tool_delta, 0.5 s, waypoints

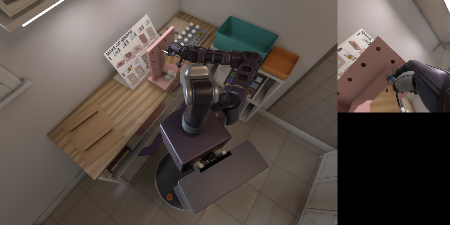R -21 768 752, -32 87 37, -59 -49 64, 0, tips 31 47 97, 18 43 103, 4 24 90, -9 36 47, -18 35 43. Base. Camera 1817, -3 90 43, 100 4 0

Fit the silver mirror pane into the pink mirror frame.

R501500499500500500500t486513494i499488496m500507509r500500500l501499501 B500500500
